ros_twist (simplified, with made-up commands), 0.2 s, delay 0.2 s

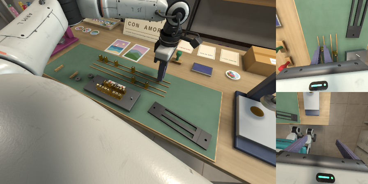R 270 -336 1039, 0 0 -100, 0 -100 0, 128. L 492 168 805, 0 0 -100, -99 -12 0, 13. Base. Head 35 53. Camera 131 43 1177, 49 35 -80, 58 -82 0

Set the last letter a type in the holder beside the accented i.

right_twist: {linear: {x: 0.000, y: 0.000, z: 0.000}, angular: {x: 0.00, y: 0.00, z: 0.00}}
right_gripper: {position: 0.128}
left_twist: {linear: {x: -0.059, y: 0.071, z: 0.100}, angular: {x: 0.00, y: -0.01, z: -0.90}}
left_gripper: {position: 0.008}
cmd_vel: {linear: {x: 0.000, y: 0.000}, angular: {z: 0.00}}
head: {pan: 0.00, tilt: 0.00}
